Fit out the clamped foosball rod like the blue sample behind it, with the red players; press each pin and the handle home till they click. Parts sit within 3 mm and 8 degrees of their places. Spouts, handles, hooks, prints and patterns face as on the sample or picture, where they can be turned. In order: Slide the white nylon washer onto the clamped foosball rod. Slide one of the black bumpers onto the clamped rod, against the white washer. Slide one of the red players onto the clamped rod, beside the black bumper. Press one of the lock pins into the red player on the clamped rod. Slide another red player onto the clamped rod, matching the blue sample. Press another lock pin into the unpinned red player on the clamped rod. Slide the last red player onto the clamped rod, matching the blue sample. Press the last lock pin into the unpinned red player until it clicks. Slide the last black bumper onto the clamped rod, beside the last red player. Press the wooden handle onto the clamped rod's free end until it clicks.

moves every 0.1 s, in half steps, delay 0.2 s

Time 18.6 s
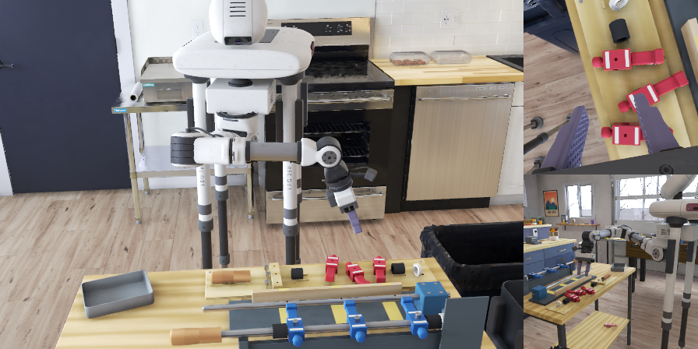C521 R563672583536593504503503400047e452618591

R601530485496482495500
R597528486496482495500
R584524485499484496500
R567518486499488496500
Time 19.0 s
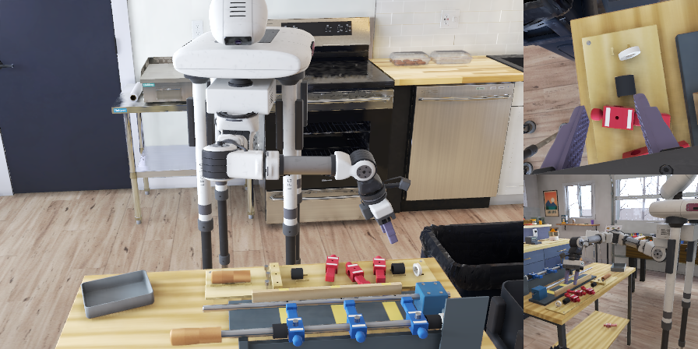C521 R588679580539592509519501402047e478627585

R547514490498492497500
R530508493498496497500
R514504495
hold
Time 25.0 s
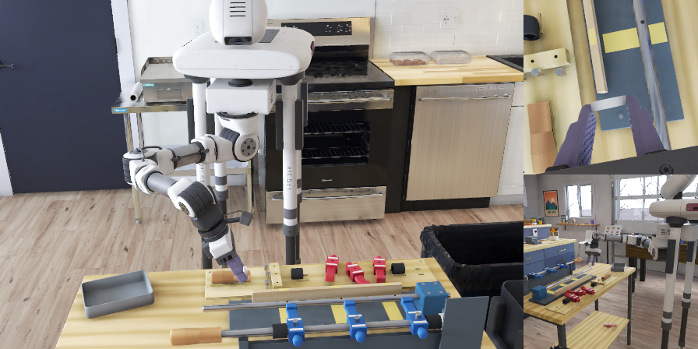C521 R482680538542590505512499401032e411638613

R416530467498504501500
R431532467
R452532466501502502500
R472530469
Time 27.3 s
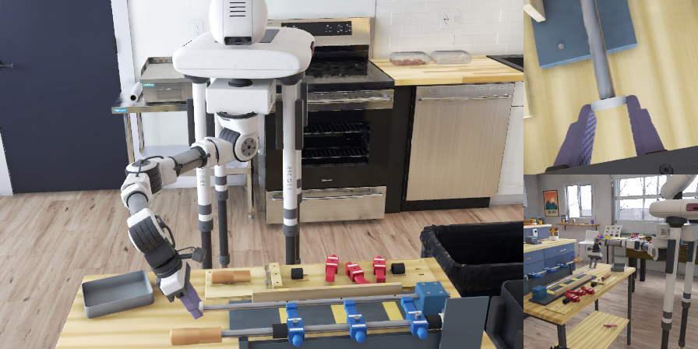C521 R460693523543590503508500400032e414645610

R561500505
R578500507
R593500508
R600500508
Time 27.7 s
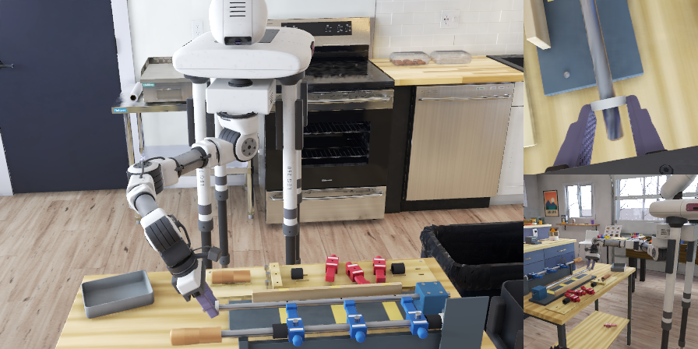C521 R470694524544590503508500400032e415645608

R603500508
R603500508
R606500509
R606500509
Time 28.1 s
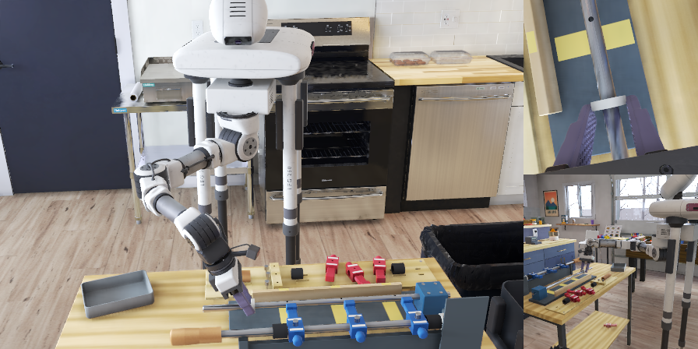C521 R495694526544590503508499400032e423645602

R606500509
R603500508
R603500508
R606500509
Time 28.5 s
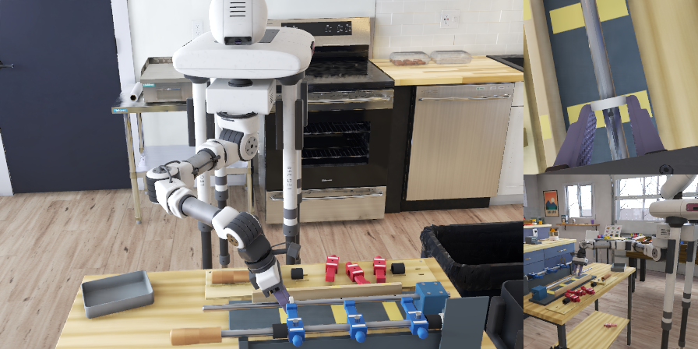C521 R518694528544590503508499400032e433644595

R606500509
R603500508
R603500508
R605500507
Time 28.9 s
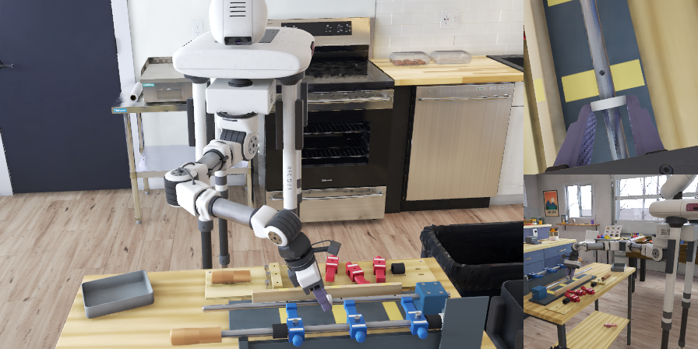C521 R538694529544590503507499400032e444643590

R606500509
R605500507
R603500508
R598500508
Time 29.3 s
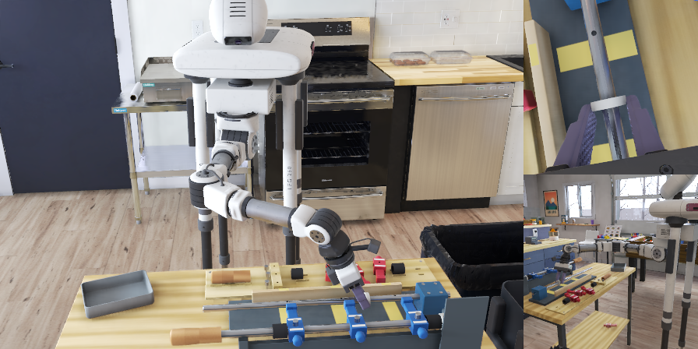C521 R561694531544590503508499400032e461643585

R586500506
R574500505
R552500504
R534500502
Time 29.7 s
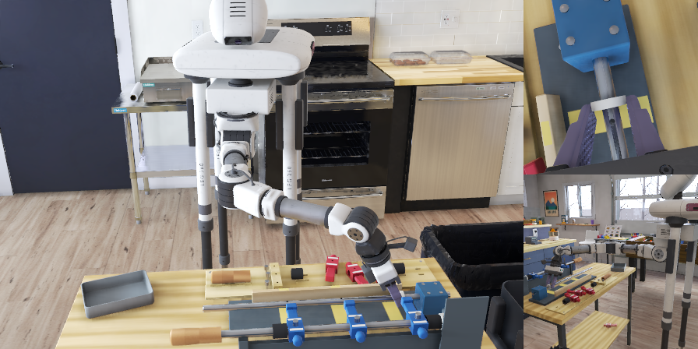C521 R583694533544590503508499400032e483642584

R521500502
R513500501
hold
hold
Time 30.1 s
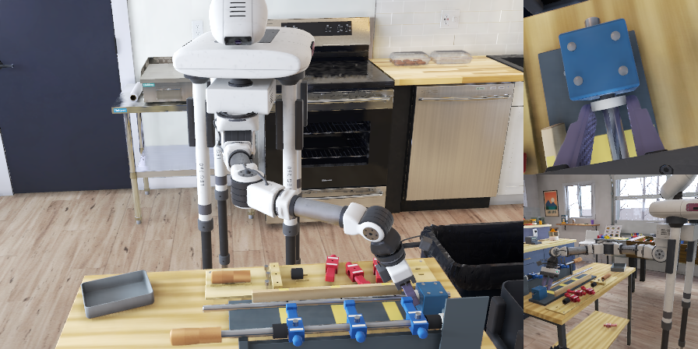C521 R588693533544590503508499400032e488642584

hold
hold
R500500500
hold
hold
R500500500500500500513
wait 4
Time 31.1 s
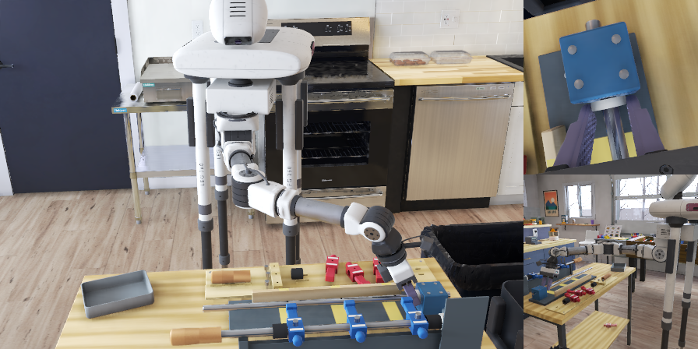C521 R588694533544590503508499400032e488642584

hold
R500498500
R497490500
R497480502
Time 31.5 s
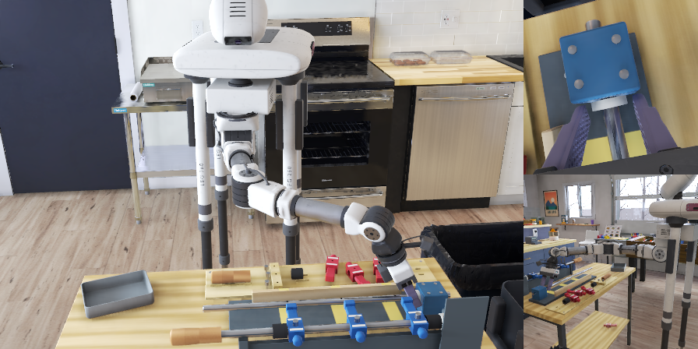C521 R588693533544590503508499400045e488642584

R495472506
R495468516500500497500
R497466532501500494500
R498472551501500492500
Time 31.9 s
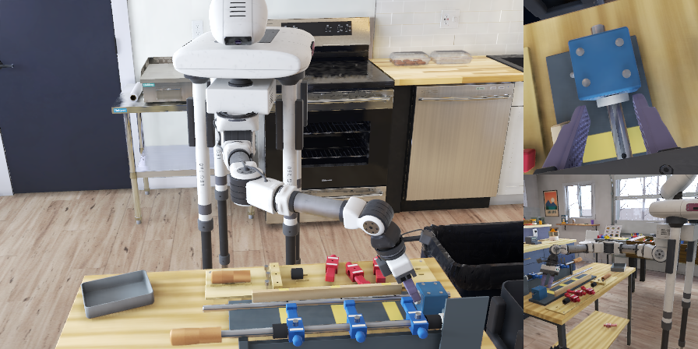C521 R588689534544590503508499400045e487640584

R503480568502500489500
R506490582501500487500e441494501
R507500594502498486500
R507510597502498486500
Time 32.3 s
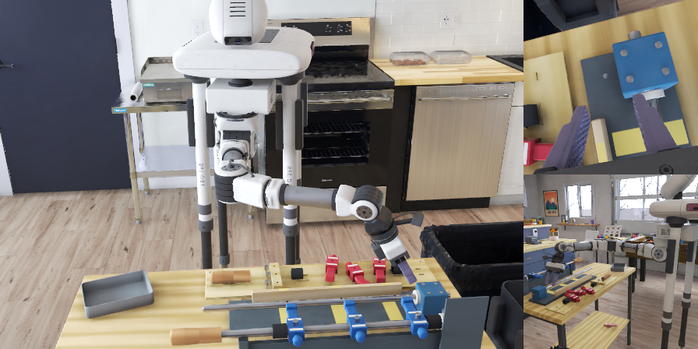C521 R588684546551586503507499400045e478638584

R507516594502500486500
R508516586502500486500
R506514572502498489500
R505514554501498492500
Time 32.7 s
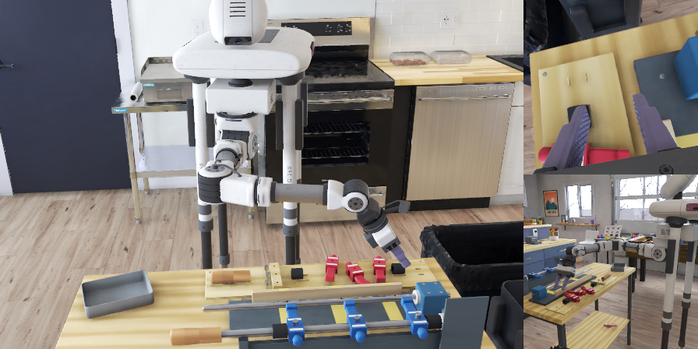C521 R589686567559580503508499400045e467639584

R503510535502500493500
R501506519
R500502507
R500500503
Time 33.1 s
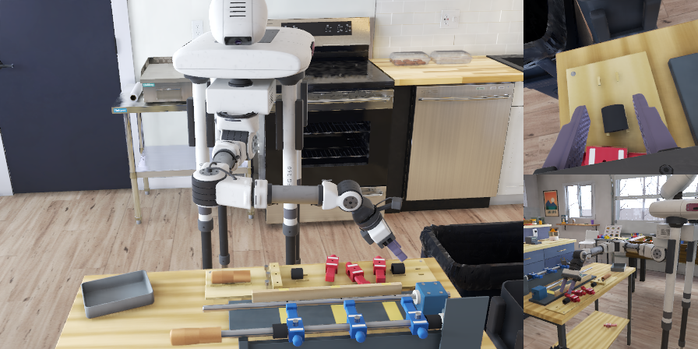C521 R590688577564576505508499400045e462641585

hold
hold
hold
R500506500
R502514499
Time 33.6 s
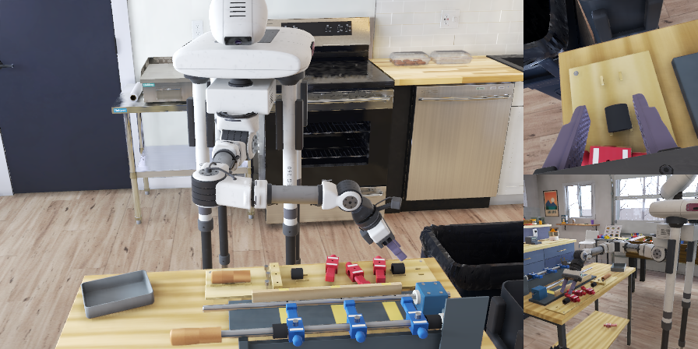C521 R590688578564576505508499400045e462641585

R502522499
R500528497
R499534498
R500536500498500501500
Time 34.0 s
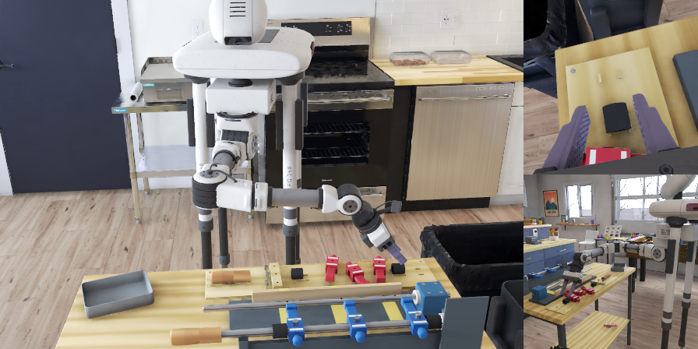C521 R590693577564577505508499400045e462644585

R500532500
R502526499
R502516499
R500510500
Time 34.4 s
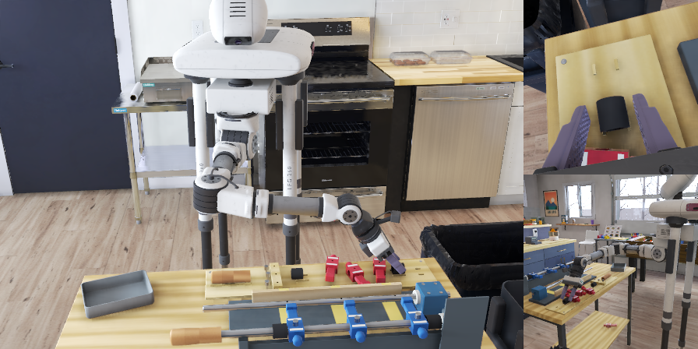C521 R590699577564577504508499400045e463646585

hold
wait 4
R500500500500500500476
hold
hold
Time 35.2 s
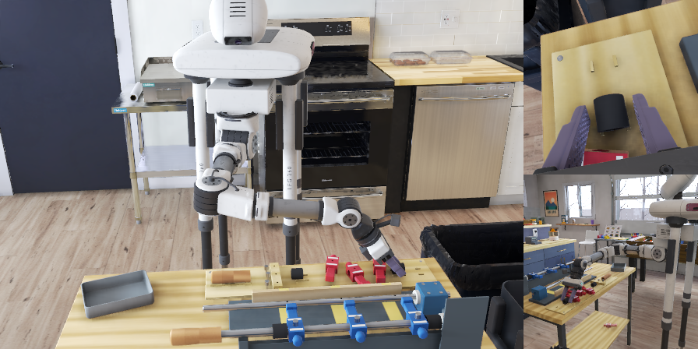C521 R590701577564577504508499400045e463647585

hold
hold
hold
hold
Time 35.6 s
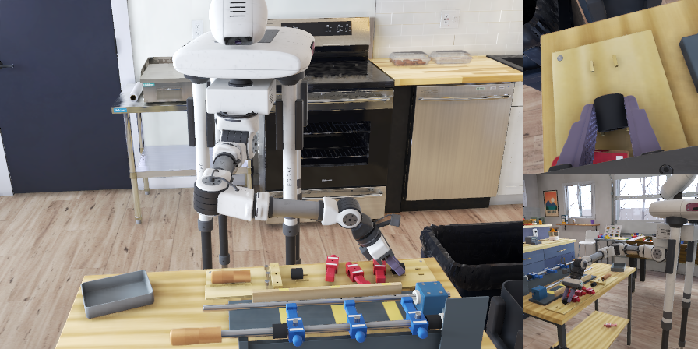C521 R590701577564577504508499400028e463647585

hold
R497494500500500500490
R497486500
R496474498
R489466496
R473458490
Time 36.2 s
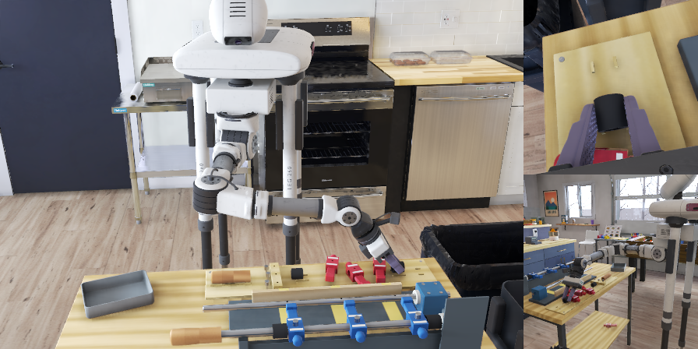C521 R590698577564577504508499400028e462646585

R454456484
R433458477
R419464471
R409472468
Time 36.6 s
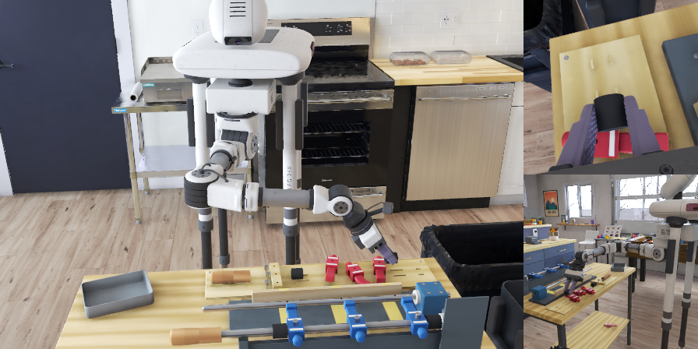C521 R582690574564577504508499400028e457643586

R403478467
R402480465
R402482465
R399486465
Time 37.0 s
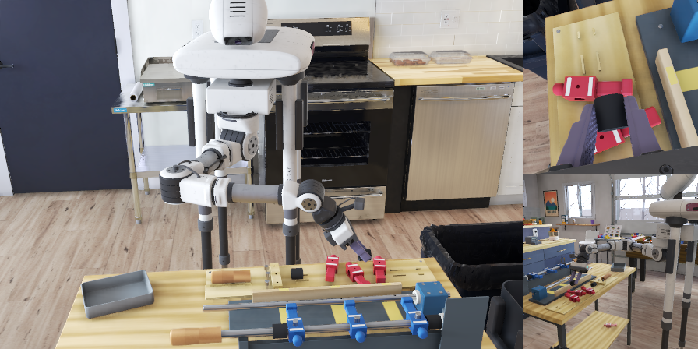C521 R559683566564577504508499400028e436643593

R399490465
R399492465
R399494465
R399496465
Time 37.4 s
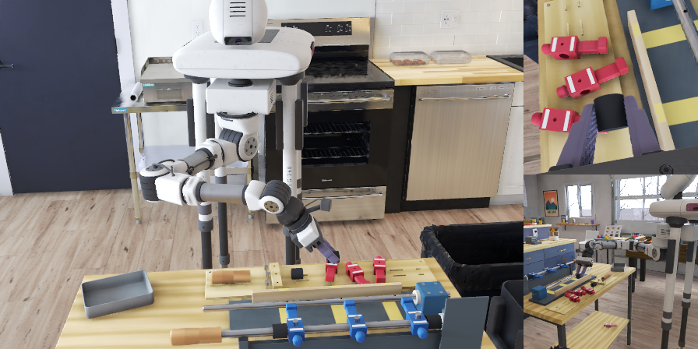C521 R537681559564577504508499400028e422645602

R399496465
R399498465
R399500465
R399500465
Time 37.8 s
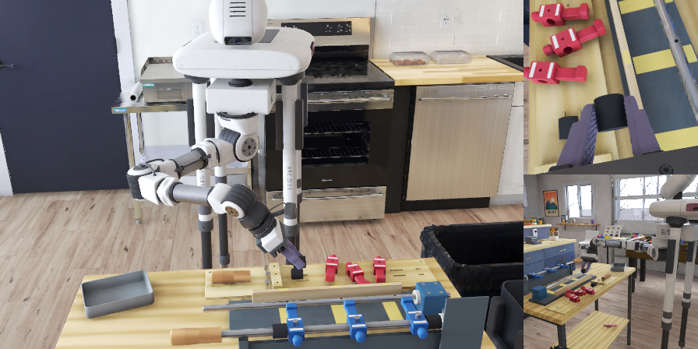C521 R518680552564577504508499400028e415647609

R400502462
R400504462
R399508465
R399512465
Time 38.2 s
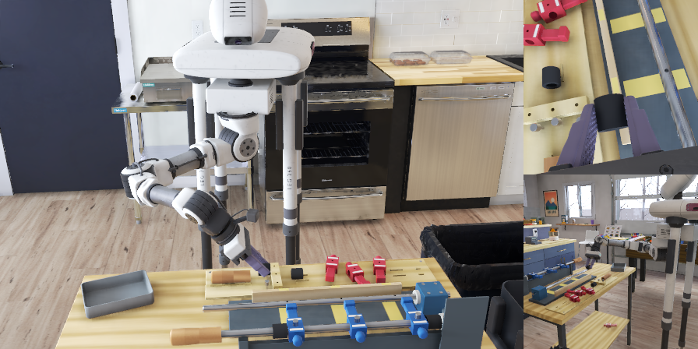C521 R496680544564577505508499400028e409649615

R399514465
R401516464
R404520464
R414524464
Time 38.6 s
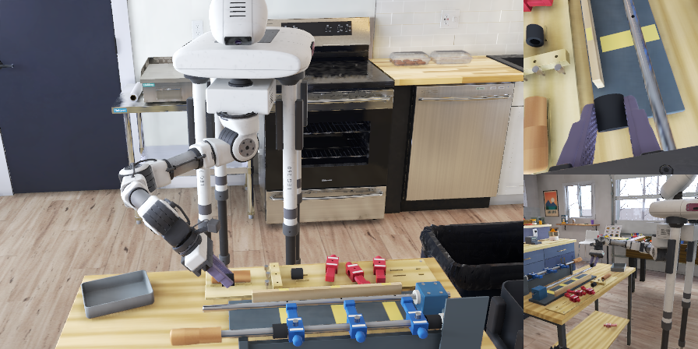C521 R474683536564577505508500400028e407651618

R428526463
R451528464
R471528467
R491524472
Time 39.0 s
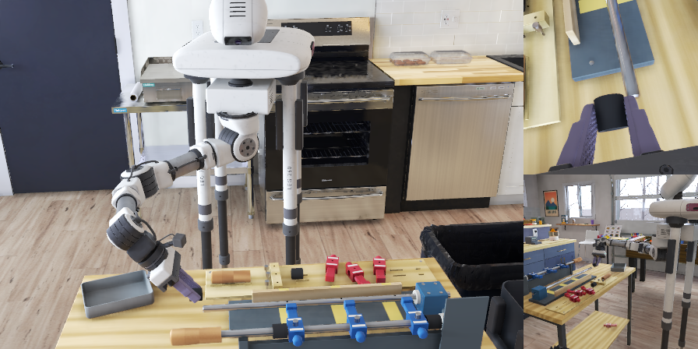C521 R456688528564577505508500400028e410652615

R505518479
R509510488
R508504494
R506502498
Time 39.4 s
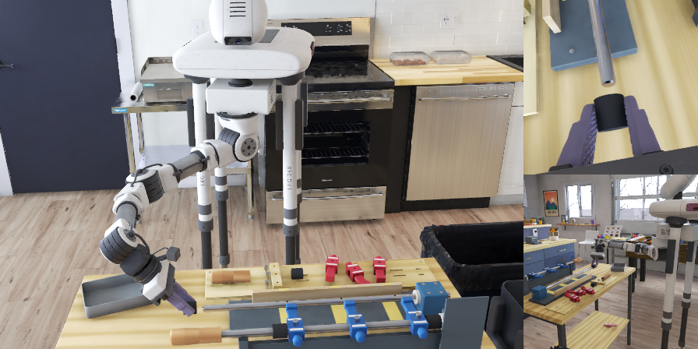C521 R455692523563577505508500400028e414652611

hold
R500500500
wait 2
R503500500
R506500501
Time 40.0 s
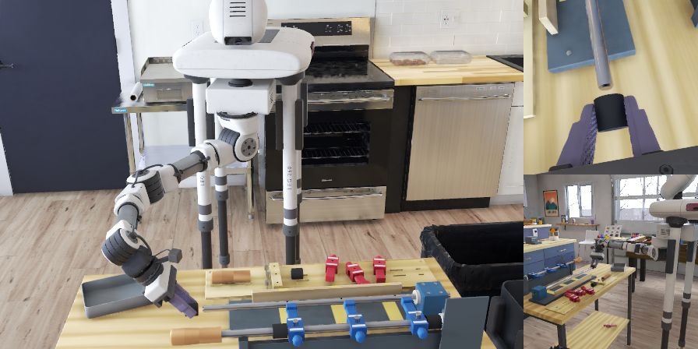C521 R456693523563577505508500400028e414653610

R508500501
R511500502
R516500501
R521500502
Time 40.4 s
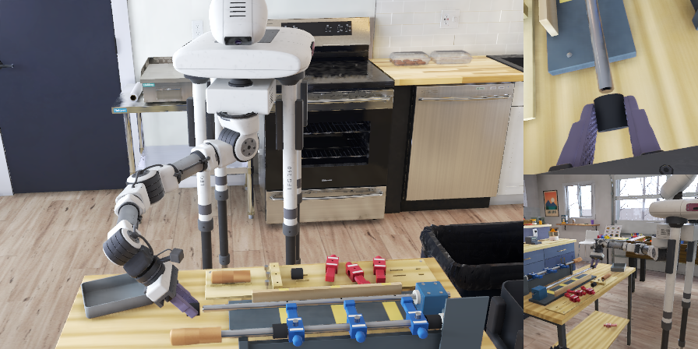C521 R457693523563577505508499400028e414653610

R530500503501500502500
R535500504
R542500504
R547500503
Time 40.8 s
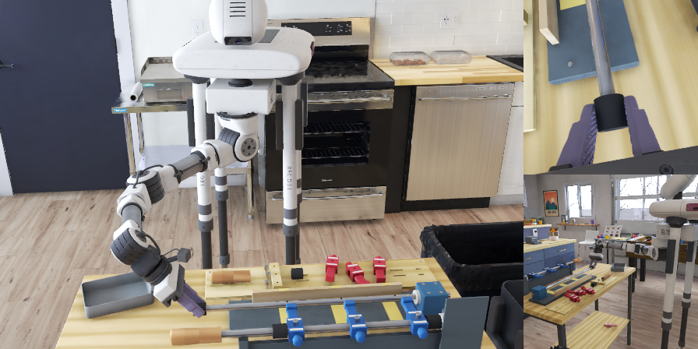C521 R462693523563577505508500400028e414653610

R550500503
R545500504
R540498503500500497500
R541498502
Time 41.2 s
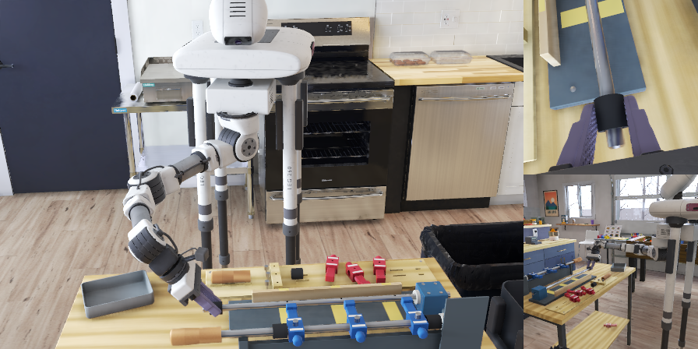C521 R471693524562578505507500400028e415653610

R537500503
hold
hold
R537500503
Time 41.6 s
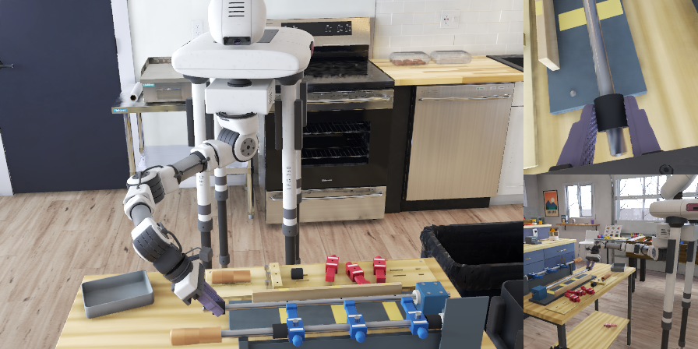C521 R472693524561579504506500400028e415653610

hold
hold
hold
R503500500500500500500
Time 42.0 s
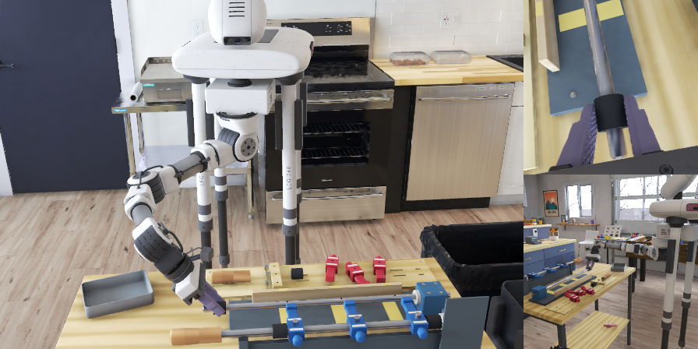C521 R472693524561579504506500400028e415653609

hold
hold
hold
R500500500 B500500500
hold
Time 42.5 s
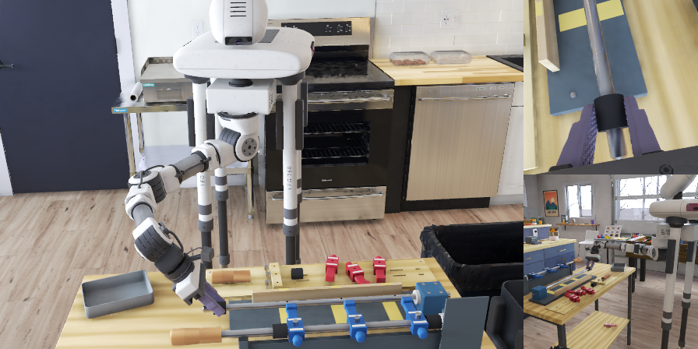C521 R472693524561579504507500400028e415653609

hold
hold
R500500500
hold
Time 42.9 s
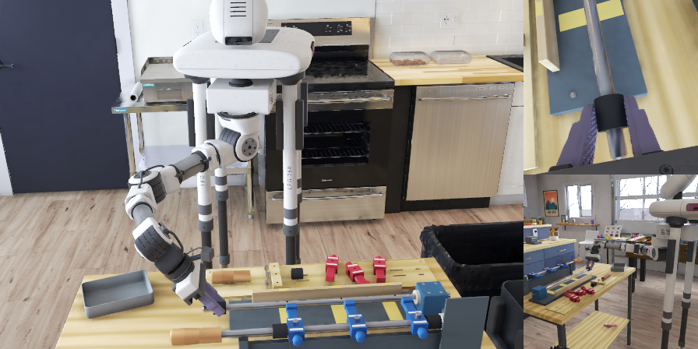C521 R472693524561579504507500400028e415653609

hold
hold
hold
R498500501500500500514
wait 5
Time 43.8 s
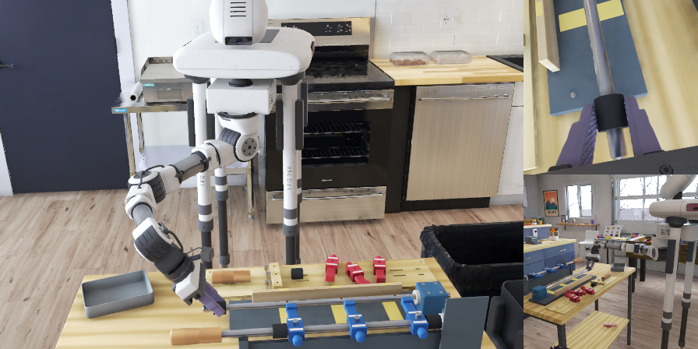C521 R472693524561579504507500400042e415653610

R500500500500500497500
R499500498499498496500
R489500498
R470502497500500500500
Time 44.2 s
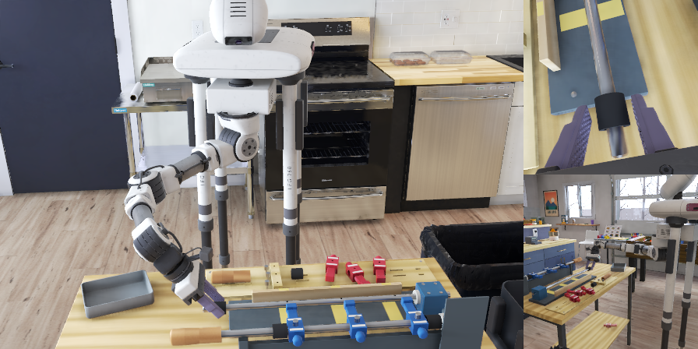C521 R472693524562578505507500400042e415654610

R460504497500502503500
R467504499500502503500
R480504500
R492502499501500502500
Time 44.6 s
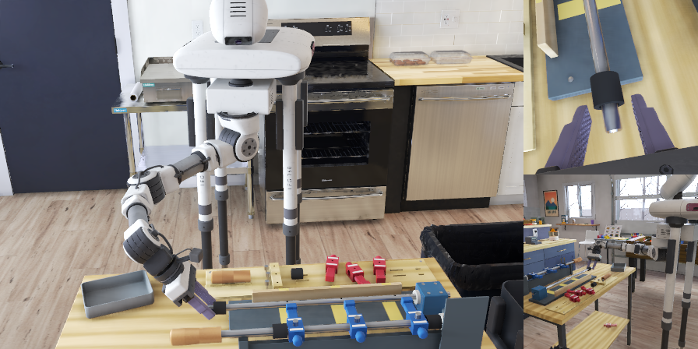C521 R465693524562579504506500400042e414653611

hold
hold
hold
hold
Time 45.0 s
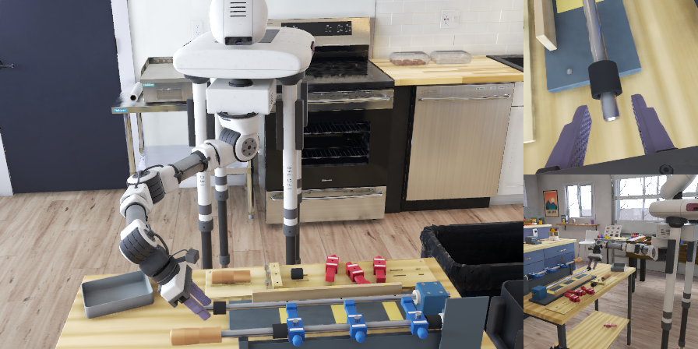C521 R464694524561579504506501400042e414653610

hold
R503500500
hold
hold
hold
R500500500500500500478
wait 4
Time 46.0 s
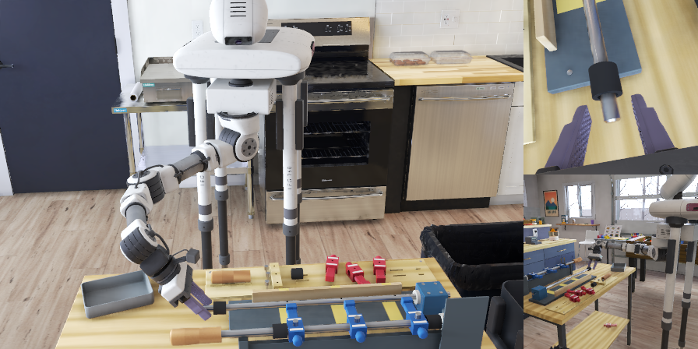C521 R465694524561579504506501400042e414653610

hold
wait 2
R510500500
R526500501
R545500504
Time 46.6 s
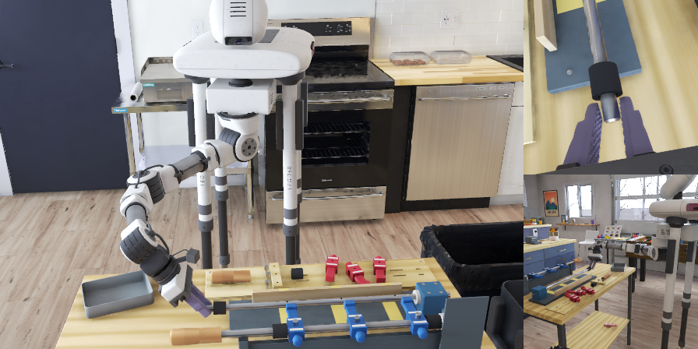C521 R465694524561579504506501400020e414653610

R571500505
R600500508
R620500508
R624500510
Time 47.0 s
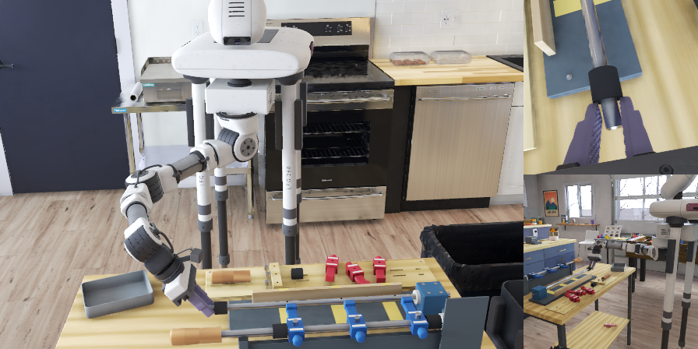C521 R467694524560580503504501400020e414653610

R626500512
R626502512
R624504513
R624504513
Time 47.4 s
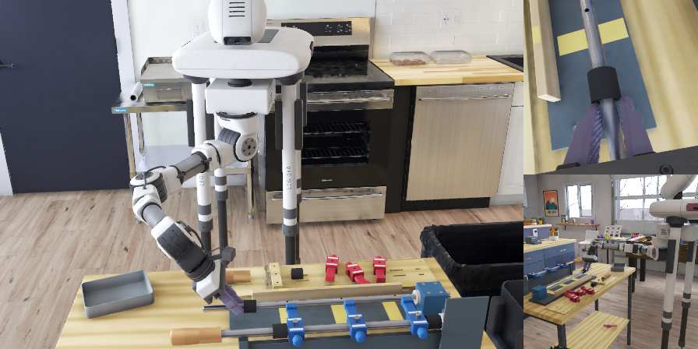C521 R486693525559581503505500400020e418653607

R624502513
R624500513
R624500513
R624502513
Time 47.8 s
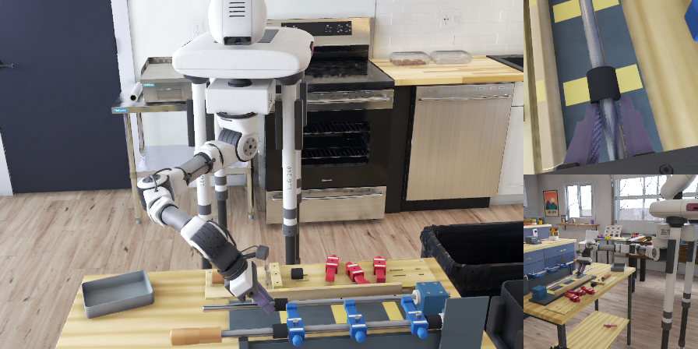C521 R504694526559581503505501400020e424653602

R622504514
R622502514
R622502514
R622502514
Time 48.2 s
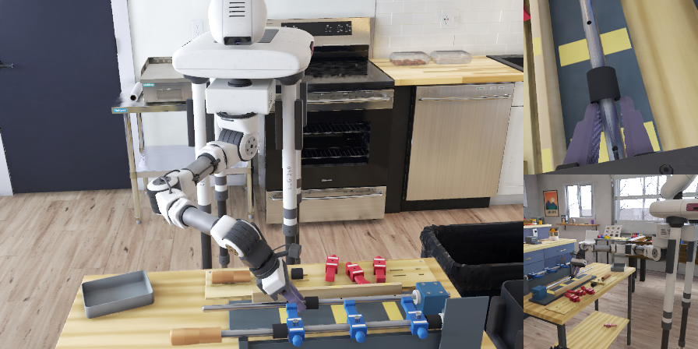C521 R522693527559581504505500400020e432652596

R621502513
R621500513
R621500513
R621502513
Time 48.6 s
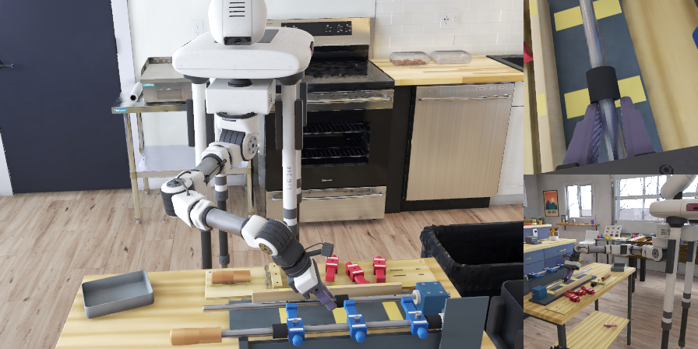C521 R543694529559581504506501400021e446651590

R621502513
R618500512
R616498512
R606498512497500492500
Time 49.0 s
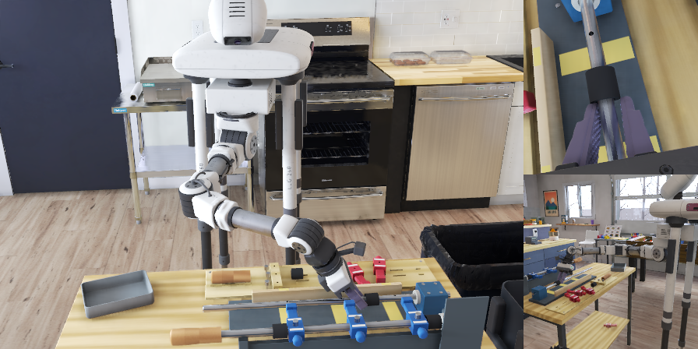C521 R559694530558581504506501400021e456650586

R593500511
R576498509498500491500
R563498508
R550498508
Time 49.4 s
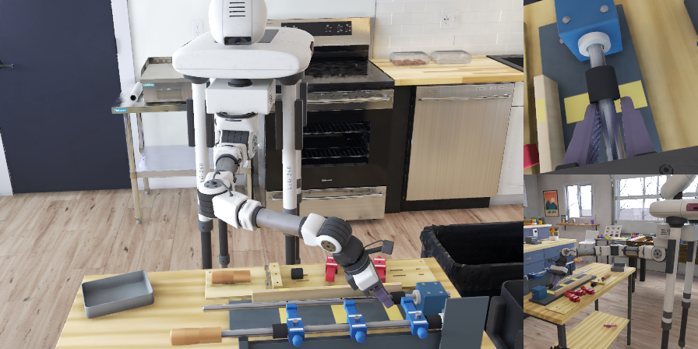C521 R575694531559581504506500400021e469649584

R542498506
R535498507
R528498507
R519498506
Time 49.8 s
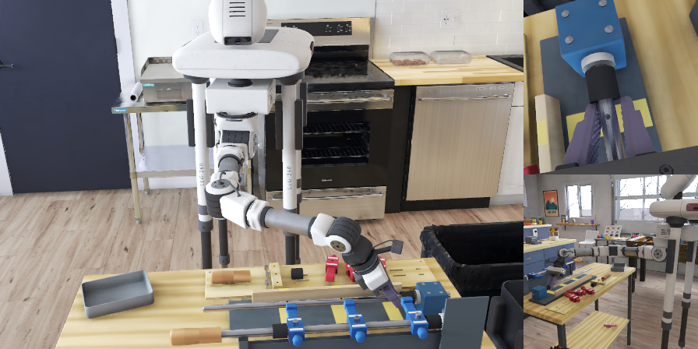C521 R578694532559581504506500400021e472649584

R514498505
R508500504
R505500504
hold
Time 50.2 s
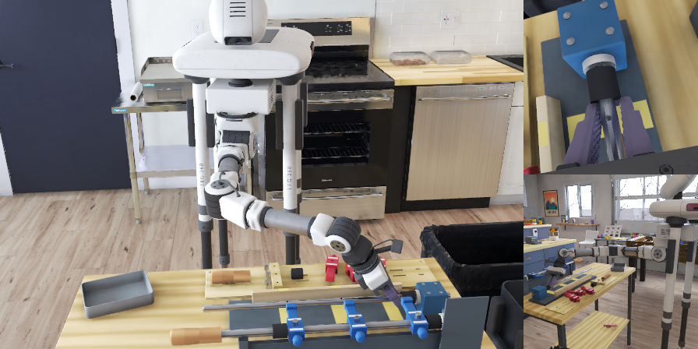C521 R579694532560580503506500400020e471649584

hold
hold
hold
hold
